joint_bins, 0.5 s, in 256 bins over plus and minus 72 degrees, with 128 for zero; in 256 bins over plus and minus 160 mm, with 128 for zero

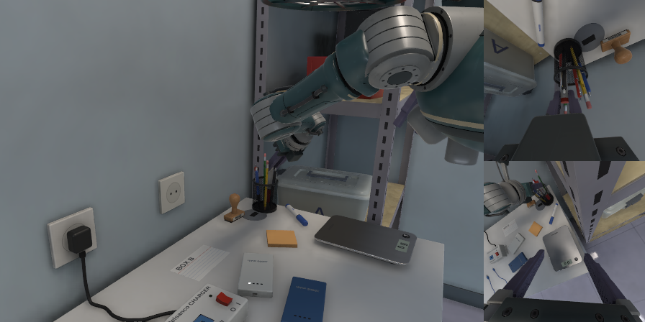R joints 75 36 -61 119 -98 89 59, 326 -38 293, 18 38 -90, 37 -88 -30, 80. L joints 52 36 -68 82 -162 67 75, 517 258 136, 65 27 -71, -39 92 0, 15. Torso joints 595. Camera -449 452 434, 96 -10 -28, -10 -99 2

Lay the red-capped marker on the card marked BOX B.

128 128 128 128 128 128 128 255 146 136 138 151 147 156 116 0 128
